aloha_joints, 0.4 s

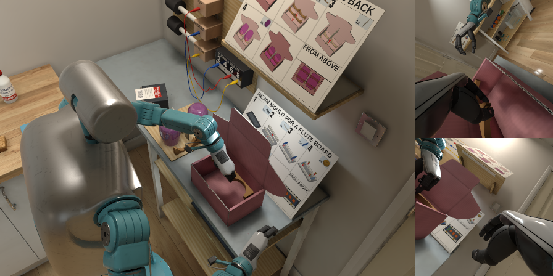R joints -19 48 3 121 11 -1 33, 465 -299 136, 72 27 -64, 61 22 77, 32, tips 15 23 124, 21 70 125, 4 70 125. L joints 54 17 -57 102 49 -72 -22, 476 -23 108, 26 4 -97, -14 99 0, 6, tips 15 -31 124, 16 -59 126, 6 -44 64. Torso joints 307. Base. Camera 43 -693 1204, 31 59 -74, 90 -44 2
[0.949, 0.299, -0.994, 1.778, 0.863, -1.253, -0.387, 0.06, 0.015, -0.031, 0.124, 0.016, -0.059, 0.126, 0.006, -0.044, 0.064, -0.339, 0.840, 0.058, 2.109, 0.191, -0.009, 0.577, 0.34, 0.015, 0.023, 0.124, 0.021, 0.070, 0.125, 0.004, 0.070, 0.125, 0.307, 0.000, 0.000, 0.000]

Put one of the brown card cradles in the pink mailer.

[0.978, 0.298, -0.978, 1.833, 0.879, -1.314, -0.342, 0.00, 0.016, -0.041, 0.122, 0.017, -0.050, 0.123, 0.006, -0.044, 0.063, -0.339, 0.840, 0.058, 2.110, 0.191, -0.010, 0.577, 0.34, 0.015, 0.023, 0.124, 0.021, 0.070, 0.126, 0.004, 0.070, 0.125, 0.307, 0.000, 0.000, 0.000]
